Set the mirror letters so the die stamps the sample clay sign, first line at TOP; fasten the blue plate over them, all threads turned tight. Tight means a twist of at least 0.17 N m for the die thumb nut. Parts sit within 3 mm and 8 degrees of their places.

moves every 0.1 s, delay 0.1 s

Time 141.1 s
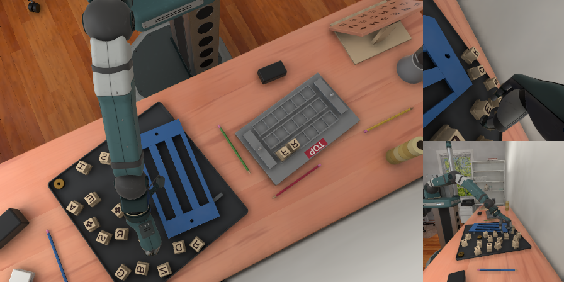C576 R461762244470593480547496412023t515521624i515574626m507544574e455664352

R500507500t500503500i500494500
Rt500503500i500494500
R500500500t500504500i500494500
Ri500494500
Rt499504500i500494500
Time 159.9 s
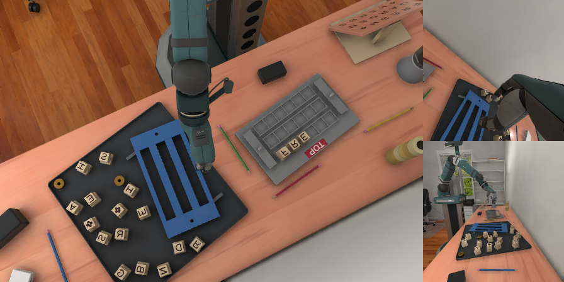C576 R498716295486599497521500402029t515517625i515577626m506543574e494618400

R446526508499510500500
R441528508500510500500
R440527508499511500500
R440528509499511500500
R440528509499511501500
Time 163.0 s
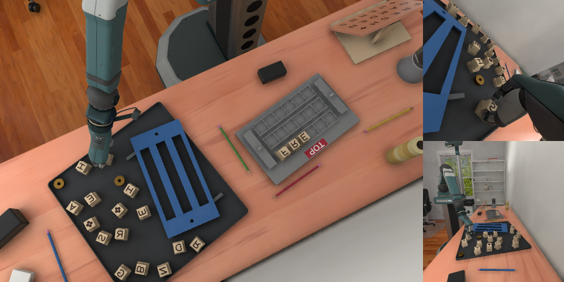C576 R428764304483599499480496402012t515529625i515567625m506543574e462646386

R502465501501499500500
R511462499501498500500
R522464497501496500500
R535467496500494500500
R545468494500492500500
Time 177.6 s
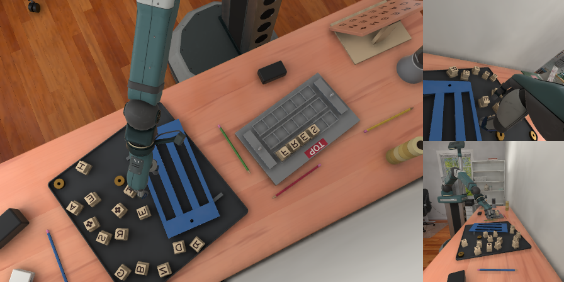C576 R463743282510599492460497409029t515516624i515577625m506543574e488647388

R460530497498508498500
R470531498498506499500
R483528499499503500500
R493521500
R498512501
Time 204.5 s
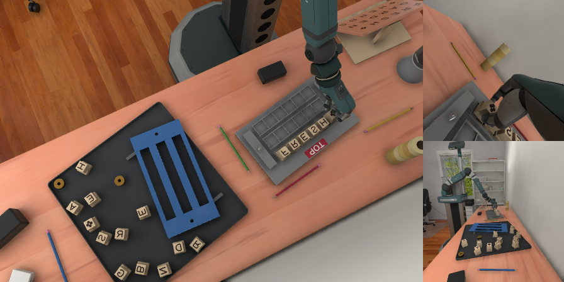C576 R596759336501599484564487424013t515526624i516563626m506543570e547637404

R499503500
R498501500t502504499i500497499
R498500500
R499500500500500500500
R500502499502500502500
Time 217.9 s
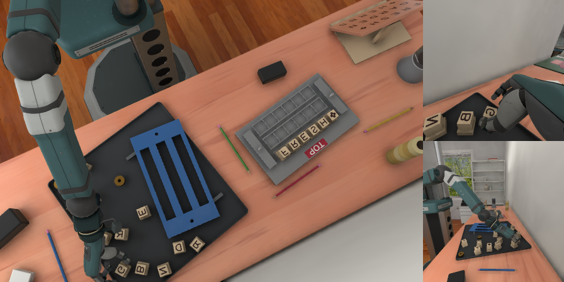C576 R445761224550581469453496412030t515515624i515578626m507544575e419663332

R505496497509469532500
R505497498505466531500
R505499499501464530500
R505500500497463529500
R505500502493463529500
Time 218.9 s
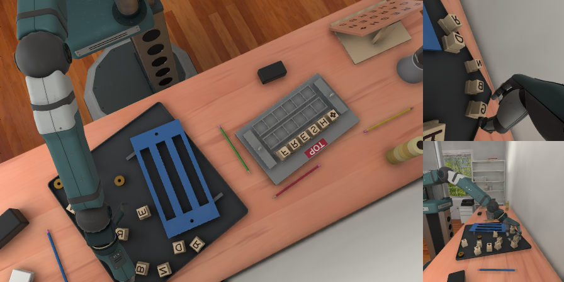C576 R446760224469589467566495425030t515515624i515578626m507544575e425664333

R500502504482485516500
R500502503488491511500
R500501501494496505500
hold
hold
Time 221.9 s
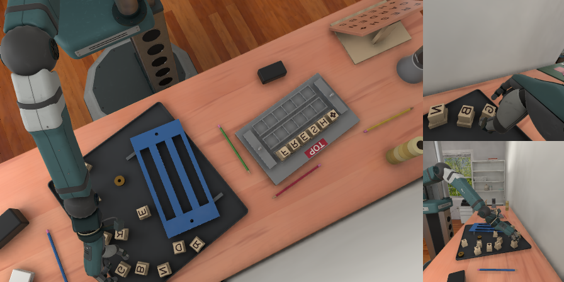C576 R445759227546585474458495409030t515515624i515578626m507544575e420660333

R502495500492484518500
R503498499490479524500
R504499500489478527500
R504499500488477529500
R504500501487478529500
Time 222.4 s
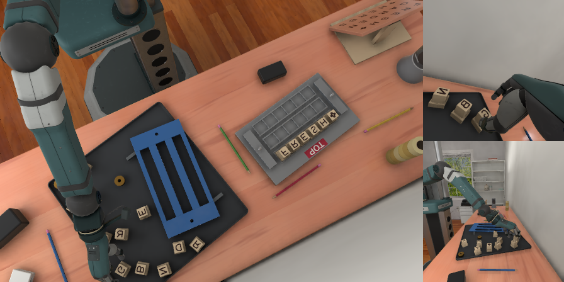C576 R445757226521593471495471404030t515515624i515578626m507544575e420658334

R504500501487479530500
R504501502487479530500
R504501501487480530500
R503502501487481531500
R503503502486482531500
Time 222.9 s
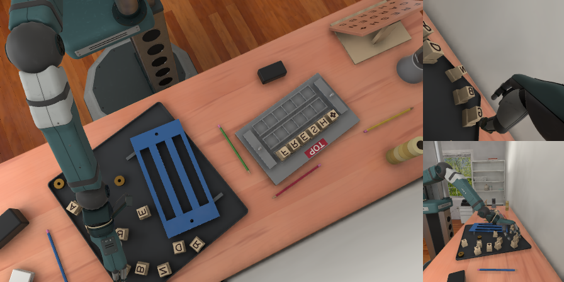C576 R445757226487586451547462420030t515515624i515578626m507544575e423658334

R503503502486483531500
R502504502487485529500
R501504501488488526500
R500508501491491519500
R500511501495495511500
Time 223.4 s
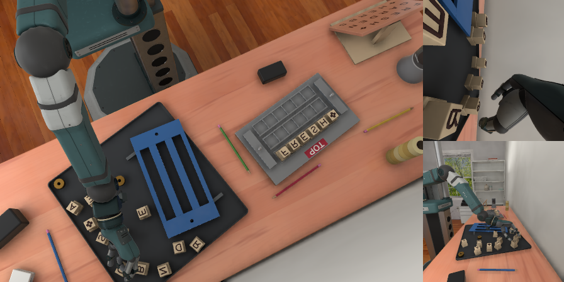C576 R446758226466559427581479445030t515515624i515578626m507544575e426662334

R500508501
hold
R500500500500500500500
hold
Rt500505501i500494500
R500501500503499502500
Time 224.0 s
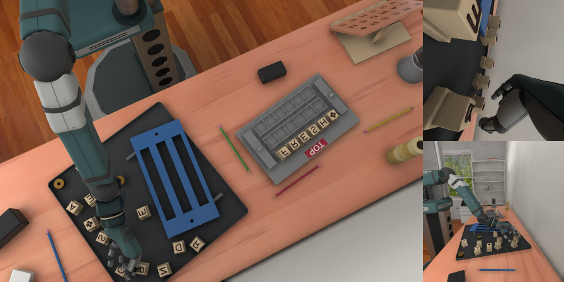C576 R445760226464555425583483448030t515516624i515578626m507544575e426665333

R501502501505499504500t500505500i500494499
R502504501507498506500t500505500i500493500
R502506501508498506500t500505500
R501509501506498504500
R500512501503499502500t500505500i500494500
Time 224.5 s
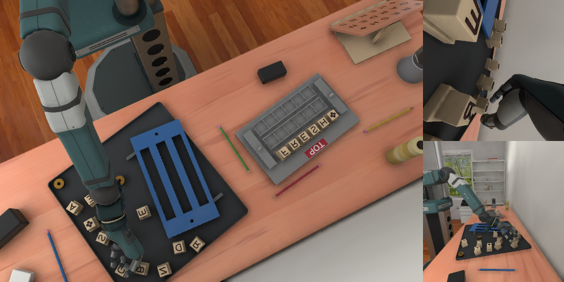C576 R446763226462559429586495449017t516523625i515568626m507544575e426664333

R500509501t499505500i500494500
Rt499506500i500493500
R500500500t500502499i500497499m500500499
R500500500501500500500
R500500499503502498500m500500498
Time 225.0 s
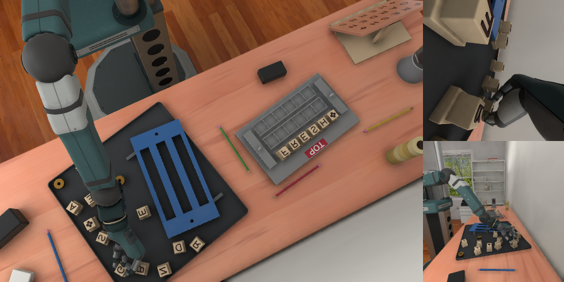C576 R446766226461560430586496449013t515526625i515564626m507544574e427666333

R500499499506504495500
R500499498512507492500
R499498497516510489500
R499497496519514485500
R499497496520518482500
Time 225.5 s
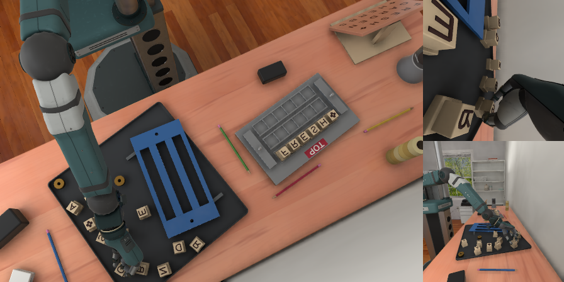C576 R446766226463576447579496439013t514526624i515564626m507544573e426665333

R498498496519521481500
R498498496517523480500
R497499497514525480500
R497499497512526480500
R497500498509524482500
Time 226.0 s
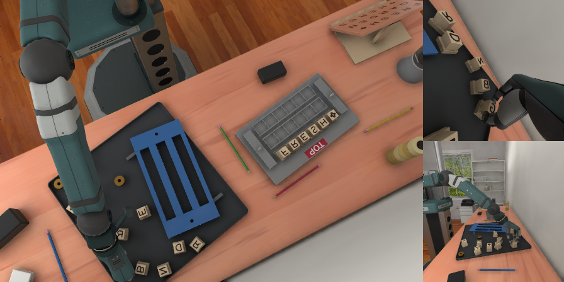C576 R446766225481597485548496412013t515526624i515564626m507544573e424669332

R498500499506521484500
R498500499503516488500
R498500500502511492500
R498500500501506496500
R499499500
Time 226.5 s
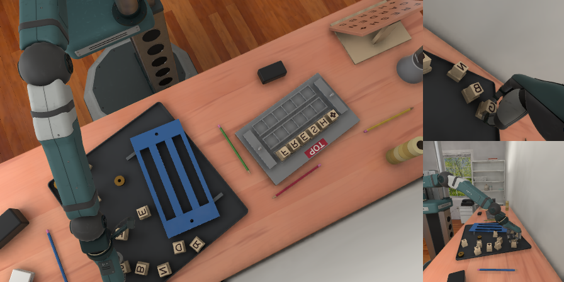C576 R446766225500600497519497402013t515526624i515564626m507544573e422672331

R500492500
R500483500
R500470501
R501462502500499500500
R506456508500498501500
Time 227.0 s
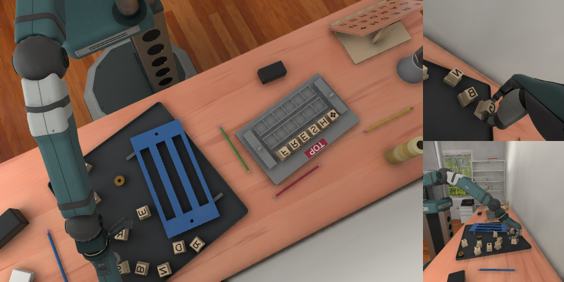C576 R445757225500600496518496402013t515526624i515564626m507544573e422667332

R512455515500496502500
R519453524500494502500
R524452531501492503500
R527451537501491503500
R528452538501490503500
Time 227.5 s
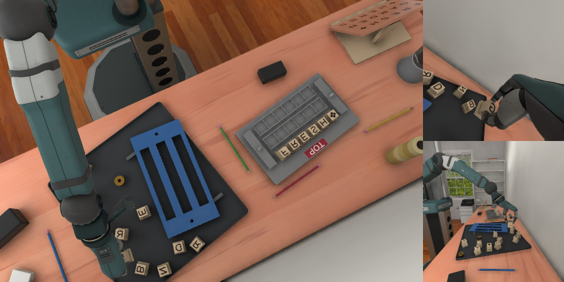C576 R453734236497600496528497404013t515526624i515564626m507544573e424644340

R528456536500490503500
R526461532500491503500
R519471524501493502500
R513480517501495502500
R507491509
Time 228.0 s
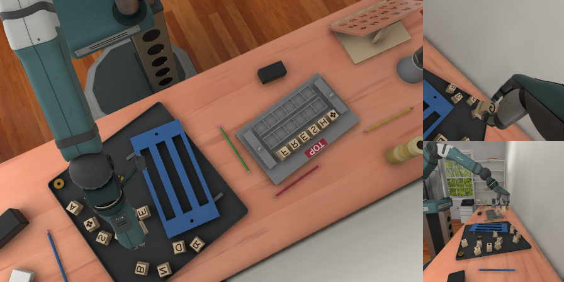C576 R464715252493600495542498409013t515526624i515564626m507544573e427626354

hold
hold
hold
hold
B495500500
B486500500
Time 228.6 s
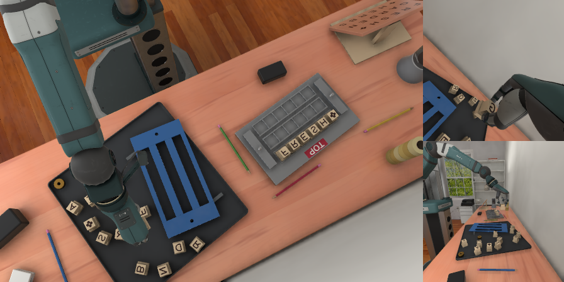C576 R466713253493600495543499410013t515526624i515564626m507544573e427624356

B474500500
B464500500
B455500501
B447500501
B440500501
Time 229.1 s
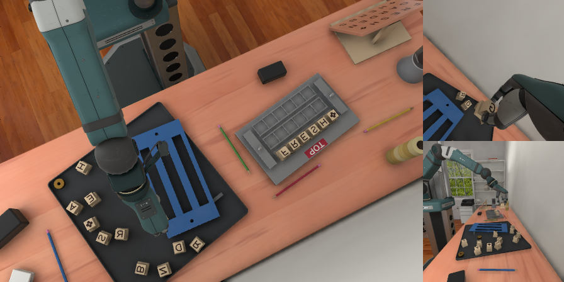C576 R478713259493600496543499410013t515526624i515564626m507544573e440624362

B434500500
B430500500
B428500500
B427500501
B428500501
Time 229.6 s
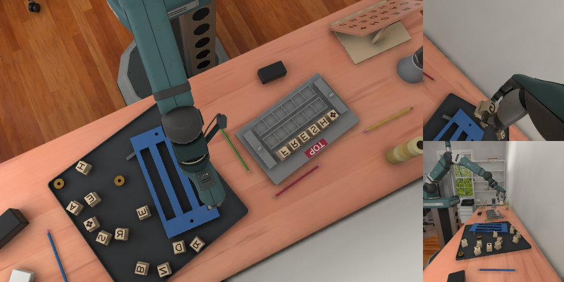C576 R508713274493600495543499410013t515526624i515564626m507544573e470624377

B431500501
B436500500
B442500500
B449500500
B458500500
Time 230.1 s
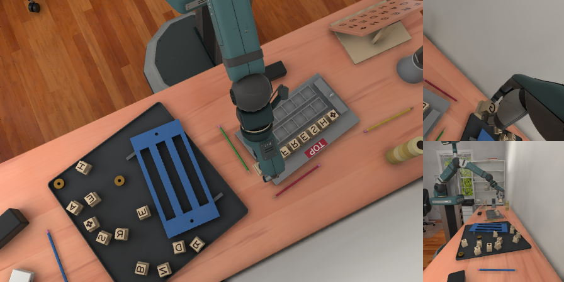C576 R539713290493600495543499410013t515526624i515564626m507544573e500624392

B467500500
B477500500
B488500501
hold
hold
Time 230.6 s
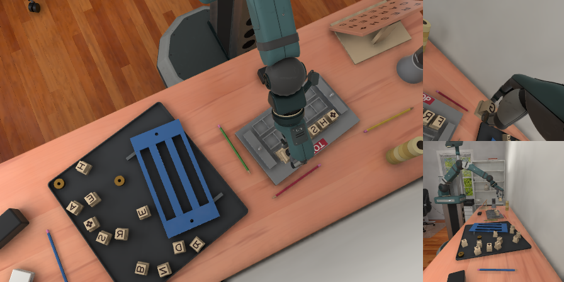C576 R554713297493600495543499410013t515526624i515564626m507544573e514624399

hold
hold
hold
hold
R499506505499500500500t501504500
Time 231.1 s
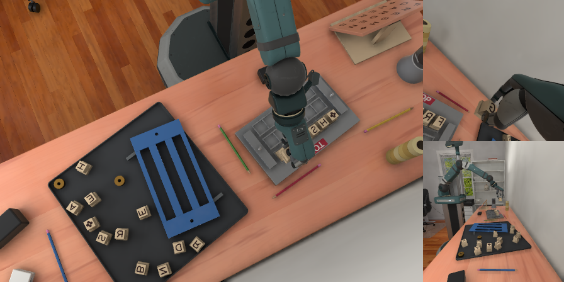C576 R553713296493600495544499410013t515526624i515564626m507544573e514624399

R499514512498499500500i500496499m500500498
R498525522497498500500
R498534529497497500500t501504499m500500498
R497544535496497500500t500504499m500500498
R497549537495497499500
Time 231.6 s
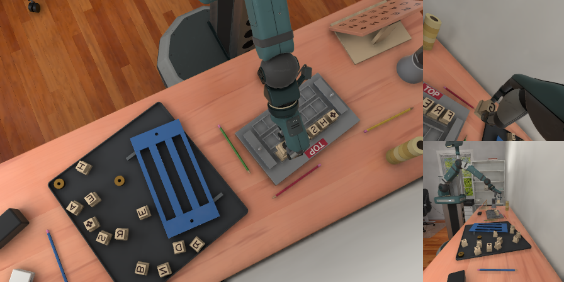C576 R553723304493599492546496411013t516526625i515564626m507544571e514622401

R497549532496497499500
R498547525497498500500
R499545515
R500543507
R500534502500500500500
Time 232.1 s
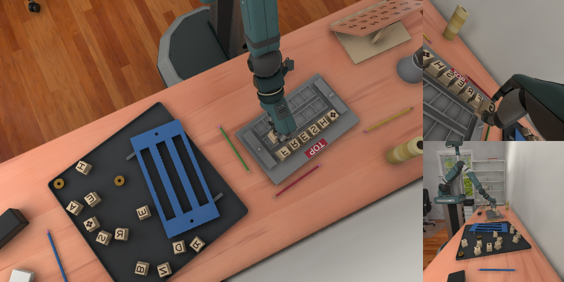C576 R551747318494599485549490414013t516526625i515564626m507544570e517627397

R500524501
R500512501
hold
hold
hold
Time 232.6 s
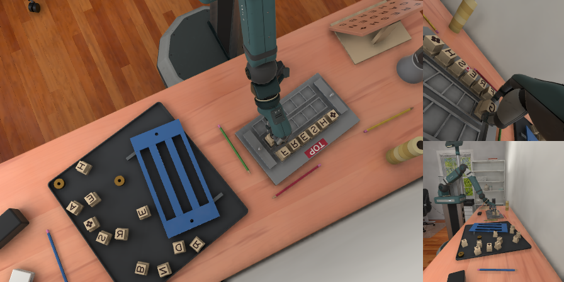C576 R551758318495599485549490414013t516526625i515564626m507544570e519634392

hold
R501502499500498502500
R501505499500497503500
R501506500
R500505501
R499503501
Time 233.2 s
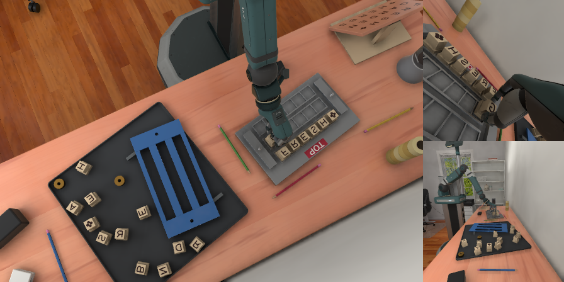C576 R552760318492599485552491415013t516526625i515564626m507544570e520635392

hold
R499500500
R499500500501500500500
R499502499503500501500
R501504498505500502500
R502504498505499502500
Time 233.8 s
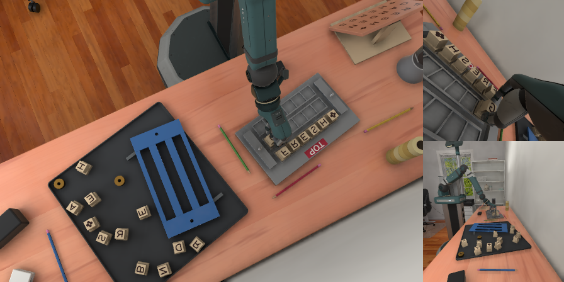C576 R551760318492599487552493415013t516526625i515564626m507544570e520635391

R503503499503499502500
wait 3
Rt499502500i500498500
Rt500499500i500499500
Rt500498500i500502500
Rt500496500i500504500
Rt500495500i500508500m500500501
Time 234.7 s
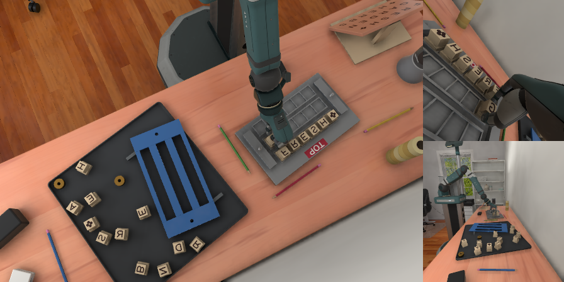C576 R552762318489599491553498415014t515525625i515564626m507544570e521637391

Rt500498500i500506500m500500502
hold
Rt500501500m499500502
R500496501m499500502
R500489501
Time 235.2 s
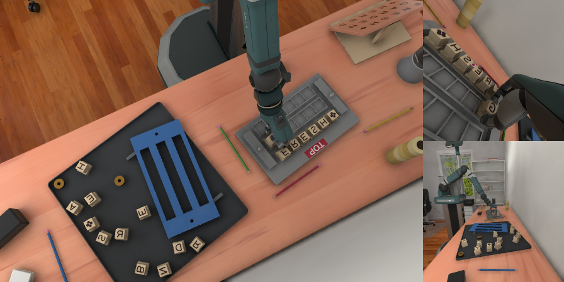C576 R552762318489599491553498415021t515522625i515571626m507544571e521637390

R500479500m500500502
R500470500
R501461501501500500500
R503452502
R505446504501500499500
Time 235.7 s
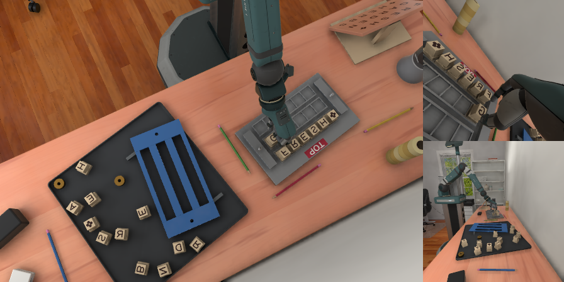C576 R552750318490599492553498415021t515522625i515572626m506544574e519629396

R506441505
R506442505501500499500
R506447505
R506457504502500499500
R504469503
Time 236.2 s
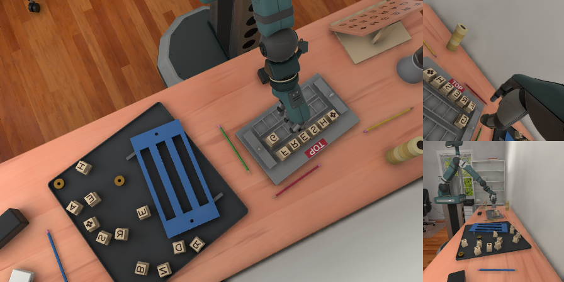C576 R555722320491599493553499415021t515522625i515572626m506544574e514615410

R502482502
hold
hold
hold
R500500500 B502500500
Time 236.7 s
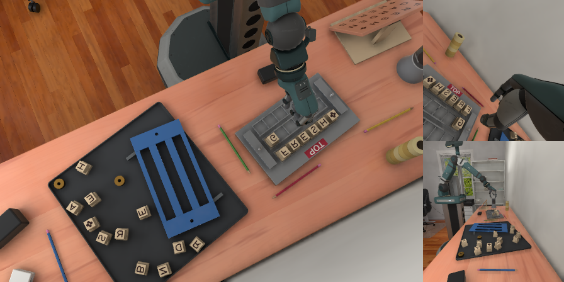C576 R556713321491599494553500415021t515522625i515572626m506544574e513612414

B506500500
B514500500
B522500500
B530500500
B537500500
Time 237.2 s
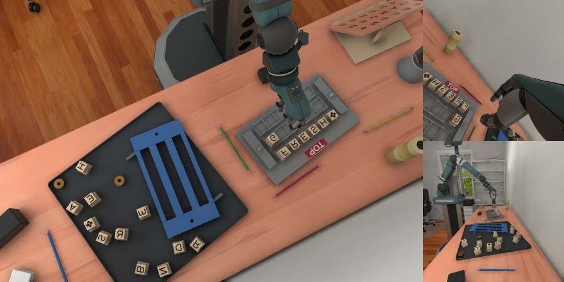C576 R550713318491599494553500415021t515522625i515572626m506544574e508612412

B543500499
B549500499
B555500499
B561500500
B565500500
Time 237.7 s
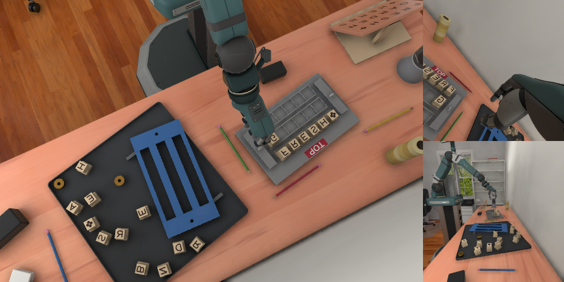C576 R529713307491599494553500415021t515522625i515572626m506544574e488612402

B569500499
B572500499
B575500499
B576500500
B577500499
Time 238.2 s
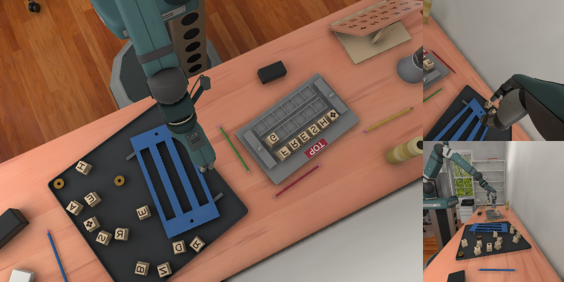C576 R496713291491599494552500415021t515522625i515572626m506544574e456612386

B577500499
B577500499
B575500500
B573500499
B569500499
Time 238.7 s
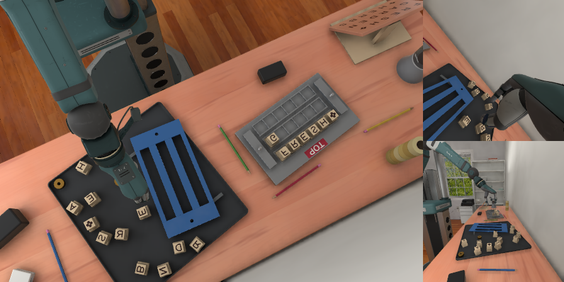C576 R460713274491599494552500415021t515522625i515572626m506544574e421612368

B566500499
B561500500
B556500500
B550500500
B544500499
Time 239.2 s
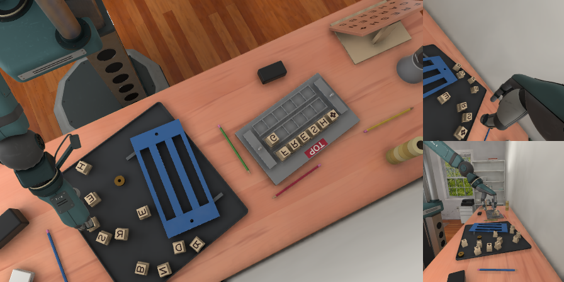C576 R432713259491599494552500415021t515522625i515572626m506544574e391612354

B538500499
B531500500
B523500500
B515500500
B507500500
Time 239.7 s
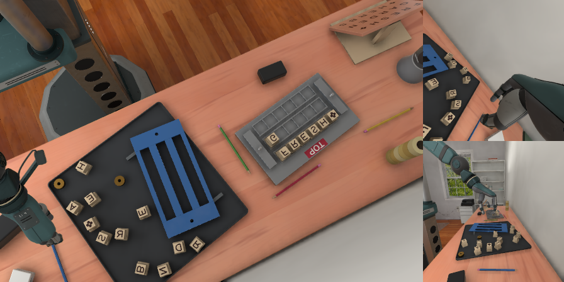C576 R417713252491599494552500415021t515522625i515572626m506544574e375612346

hold
hold
R501507501t500494500i500506500
R502515502
R504528503
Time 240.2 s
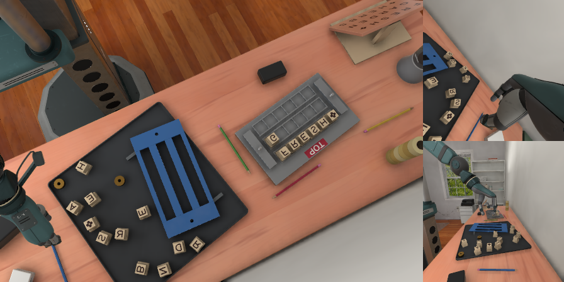C576 R416715252491599494552500415024t515520625i515574626m506544574e374612345

R506538504499500499500
R507548506
R508554507499499498500
R508555507
R507552505499499499500
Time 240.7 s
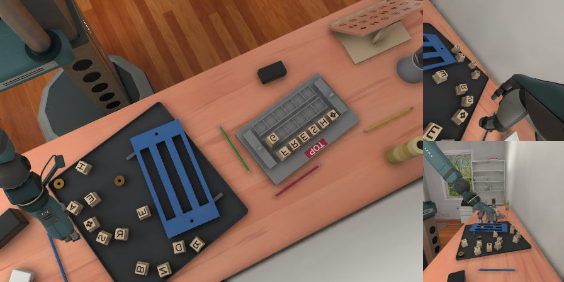C576 R420737254493600493553498415029t515516625i515578626m506544574e379619336

R505546504
R503540503499500499500
R502531502
R501521501
R500511500
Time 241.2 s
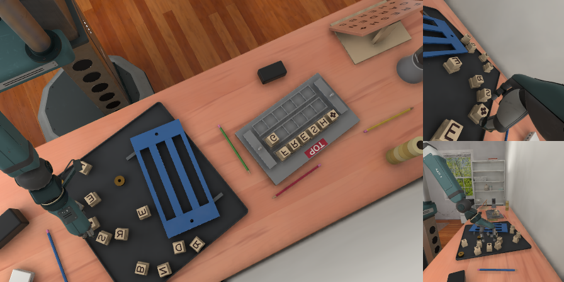C576 R421758256494600492553496415029t515516625i515578626m506544574e384632326

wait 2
R500499501
R500500501t500507500i500494500
R500504500
R500509500t500507500i500494500
R499512500t500506500i500494500
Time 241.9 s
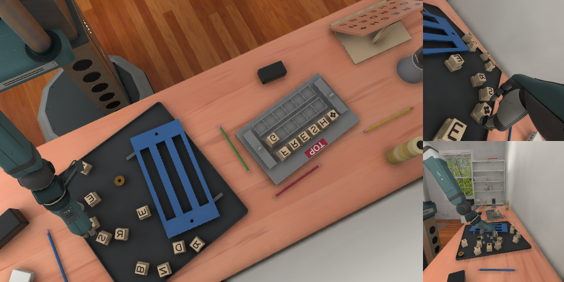C576 R421760256495600492553496415023t515521625i515574626m506544574e385634325

R499512500t500505500i500494500
R499507500t500505500i500494500
Rt500505500i500494500
Rt500505500i500494500
R500500500t500501499i500497499
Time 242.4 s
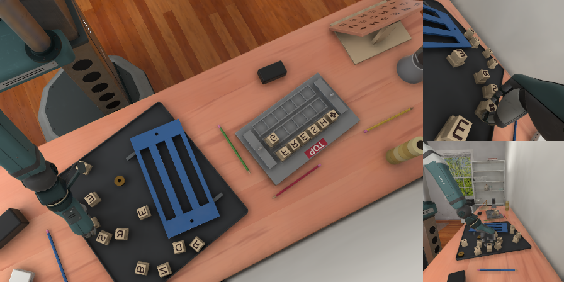C576 R421765256494600492553496415012t516528625i515566626m506544574e386637323

Rm500500499
R500499500
R500492500i500499499
R500482500m500500499
R500471501
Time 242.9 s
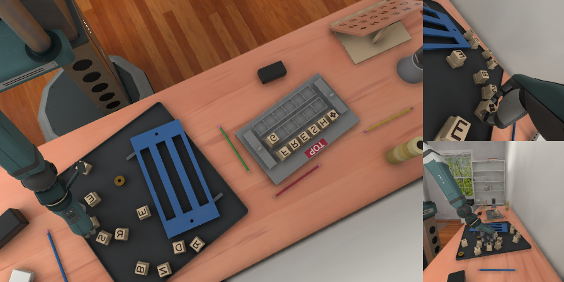C576 R421763256494600492553496415013t515527624i515565625m506544573e386637323

R500461501
R500454502
R500449504501500500500
R500444507
R500438509502499501500
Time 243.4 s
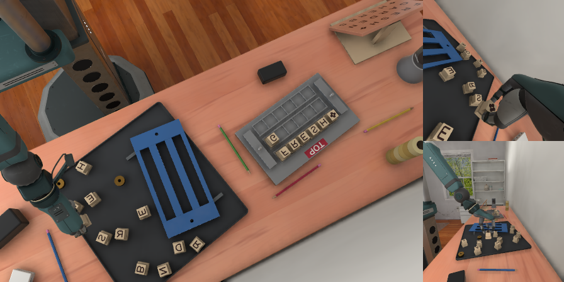C576 R421741257495600493553497415013t515527624i515566625m506544573e381624333

R500439510
R500445510
R500459507501499501500
R500473505
R500487502
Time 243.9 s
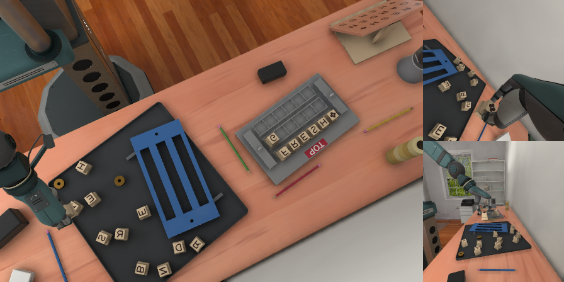C576 R421715262493600494555499416013t515527624i515566625m506544573e374610349

hold
hold
R500500500
hold
B496500500
B489500500
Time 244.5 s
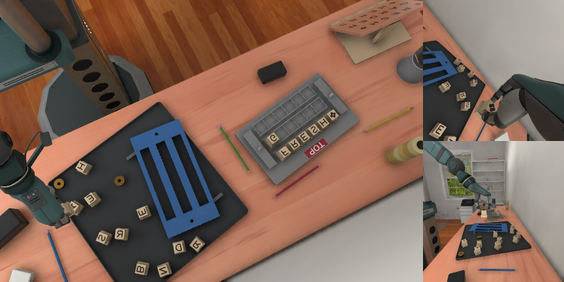C576 R421713262493600495555499416013t515527624i515566625m506544573e374609351

B479500500
B469500500
B460500500
B453500501
B447500501
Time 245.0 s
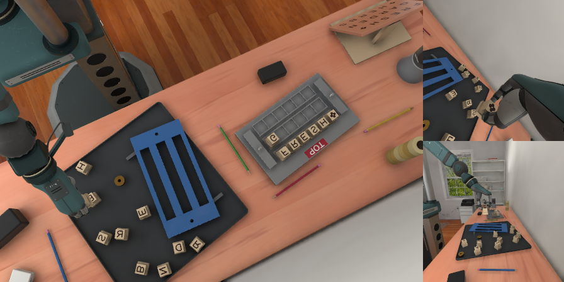C576 R434713268493600495555499416013t515527624i515566625m506544573e384609356

B440500501
B435500500
B430500501
B428500501
B426500501
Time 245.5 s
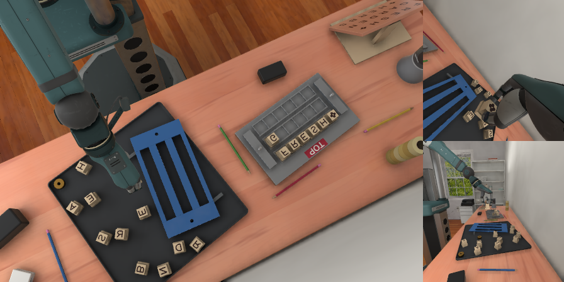C576 R463713282493600495555499416013t515527624i515566625m506544573e412609369

B425500501
B425500501
B427500501
B430500501
B433500500
